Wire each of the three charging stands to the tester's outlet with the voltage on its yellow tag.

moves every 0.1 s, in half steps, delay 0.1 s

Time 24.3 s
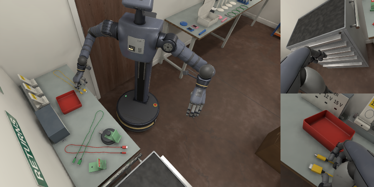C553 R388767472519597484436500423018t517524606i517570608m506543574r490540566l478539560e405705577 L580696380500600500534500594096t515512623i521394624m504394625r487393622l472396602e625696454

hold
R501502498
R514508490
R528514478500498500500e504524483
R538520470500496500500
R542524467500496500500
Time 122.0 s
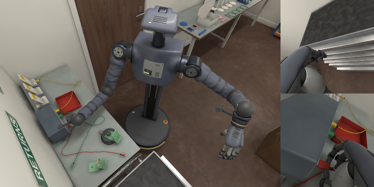C553 R385767383481598489439498580006t518532607i520560609m507546563r490543556l478542551e448735438 L609696323500600500532500595096t515512623i521394624m504394625r487393622l472396602e653696399

R494500494500502500500
R495498492501504503500
R495498492t502512494i501486491
R497500493502502501500t503514493i502484489
Rt504516491i503481487
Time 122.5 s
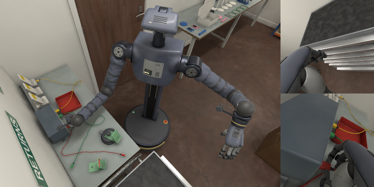C553 R384767382480597490441496581006t517532607i518560609m507546563r490543556l478542551e447735436 L609696323500600500532500595096t515512623i521394624m504394625r487393622l472396602e653696399

Rt504519489i505480486
Rt504521487i505478484
R494500498t504524485i506476482
R491500499495500497500
R488498500490500494500
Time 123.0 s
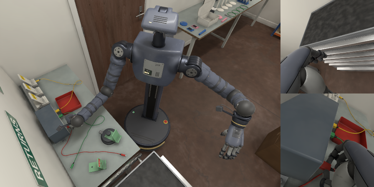C553 R384767382481598489441497581006t517532607i518560609m507546563r490543556l478542551e447734436 L609696323500600500532500595096t515512623i521394624m504394625r487393622l472396602e653696399

R489498498493502496500t505523486
R489500495
R490500494500502500500
Ri506477483
hold
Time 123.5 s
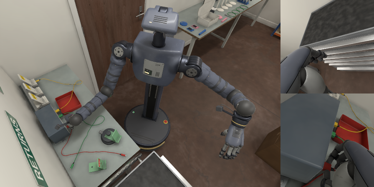C553 R384767382483598487442501582006t516532607i518560609m507546563r490543556l478542551e447734435 L609696323500600500532500595096t515512623i521394624m504394625r487393622l472396602e653696399

hold
R490498494504502505500
R487498491509502508500
R487498491507502507500
hold
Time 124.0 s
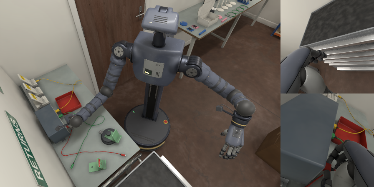C553 R383766381479597491443495582006t516532607i518560609m507546563r490543556l478542551e447733434 L609696323500600500532500595096t515512623i521394624m504394625r487393622l472396602e653696399

hold
hold
hold
hold
hold
R489498498497498498500
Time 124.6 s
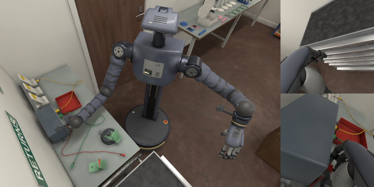C553 R382767381479597492443494582006t516532607i518560609m507546563r490543556l478542551e446733433 L609696323500600500532500595096t515512623i521394624m504394625r487393622l472396602e653696399

R488498497493498496500
R488496497495498497500
Rt506522487i505478484
hold
hold
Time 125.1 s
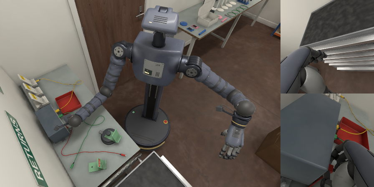C553 R382766381481598489442498581006t516532607i518560609m507546563r490543556l478542551e446733434 L609696323500600500532500595096t515512623i521394624m504394625r487393622l472396602e653696399

R487498494502502504500
R485498493506504506500
hold
hold
R491500499502500501500
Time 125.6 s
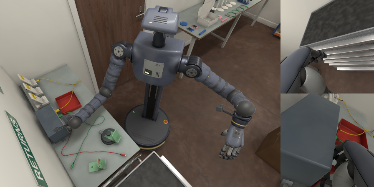C553 R381766380478597492443494582006t516532607i518560609m507546563r490543556l478542551e446733432 L609696323500600500532500595096t515512623i521394624m504394625r487393622l472396602e653696399

hold
hold
hold
R488502497497500498500
R486502496493500496500
R486500496
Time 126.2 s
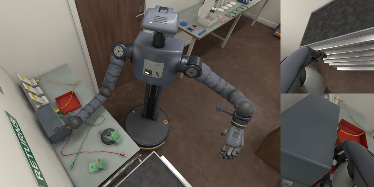C553 R381766380480597490443496582006t516532607i518560609m507546563r490543556l478542551e446732432 L609696323500600500532500595096t515512623i521394624m504394625r487393622l472396602e653696399

hold
Rt507522486
hold
hold
R490500496498498499500
R494500498498496499500
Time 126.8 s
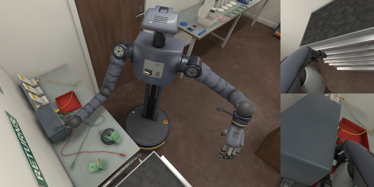C553 R381766380481598490442497582006t516532607i518560609m507546563r490543556l478542551e446733433 L609696323500600500532500595096t515512623i521394624m504394625r487393622l472396602e653696399

R497502501498494499500
R500502500500494500500
R501500503
hold
hold
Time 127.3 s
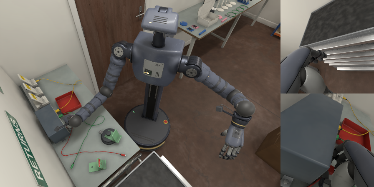C553 R382766380481597488439498579006t520531607i518559609m507546563r490543556l478542551e446734435 L609696323500600500532500595096t515512623i521394624m504394625r487393622l472396602e653696399

Rt503522486i505480485
Ri505480486
Ri505480486
hold
hold
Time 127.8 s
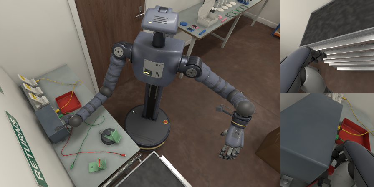C553 R382766380481598489439498579006t522531608i518559608m507546563r490543556l478542551e446734435 L609696323500600500532500595096t515512623i521394624m504394625r487393622l472396602e653696399

R501500506
R505500510e499506513
R505502510
Rt499520488i504482488
Rt499516491i503485491m500500499r500501499l500500499
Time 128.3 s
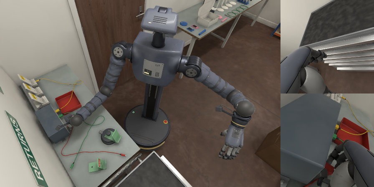C553 R383766382481597488440498580006t522531607i518559608m507546563r490543556l478542551e446735436 L609696323500600500532500595096t515512623i521394624m504394625r487393622l472396602e653696399

Rt498511494i502490494
Rt499510494
R500500500
Rt499510494m500500501l501500501
hold
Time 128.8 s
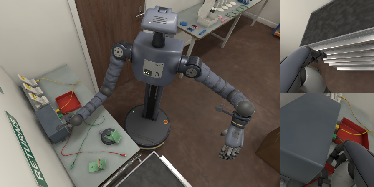C553 R383766382481598489440498580006t521531607i518559608m507546562r490544555l478542550e446735436 L609696323500600500532500595096t515512623i521394624m504394625r487393622l472396602e653696399

hold
Rt499511494i502489493
Rr500499500
hold
R500500500500498500500i503488494
R500500500499496502500
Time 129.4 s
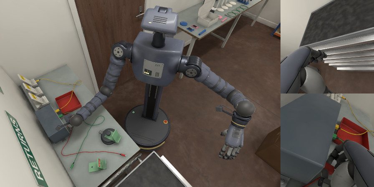C553 R383766381481598489439498580006t521531607i518559608m507546563r490543556l478542551e446735436 L609696323500600500532500595096t515512623i521394624m504394625r487393622l472396602e653696399

R499500502499494502500
R499500502497494501500
R500500500497494501500t500511494i499487492
R500500500499494502500
R499498502500494500500
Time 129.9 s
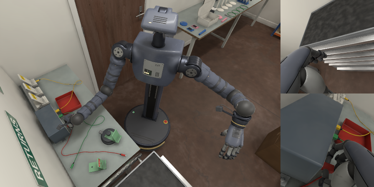C553 R383766381481597486435498576006t520531607i518560608m507546563r490543556l478542551e446736439 L609696323500600500532500595096t515512623i521394624m504394625r487393622l472396602e653696399

R499498502500494500500i503488493
R500500500499494502500
R500500500499494502500
R499500502499494502500
R499500502499494502500
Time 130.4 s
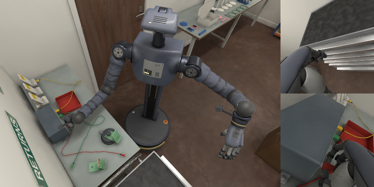C553 R383766382481597484431498572006t519532607i521560609m507546563r490543556l478542551e446736441 L609696323500600500532500595096t515512623i521394624m504394625r487393622l472396602e653696399

R500500500499494502500
R500498500499494502500
hold
hold
hold
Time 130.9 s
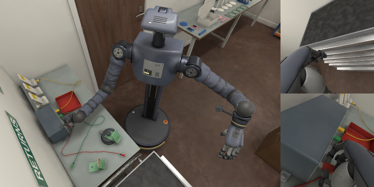C553 R383766382480597483428498569006t519532607i521560609m507546563r490543556l478542551e446737443 L609696323500600500532500595096t515512623i521394624m504394625r487393622l472396602e653696399

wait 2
R500500500500502500500
R500500500500504500500
R500500500500506500500
R500502500501506498500
R500502500501506498500
R500500500500506500500
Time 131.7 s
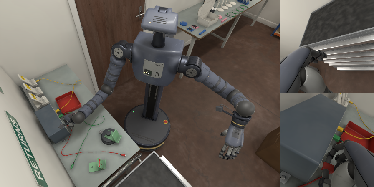C553 R383766382480597484432498573006t519532607i521560609m507546563r490543556l478542551e447736441 L609696323500600500532500595096t515512623i521394624m504394625r487393622l472396602e653696399

R501498498500506500500
R501500498500506500500
R500500500500506500500
R500500500501506498500
R500500500501506498500
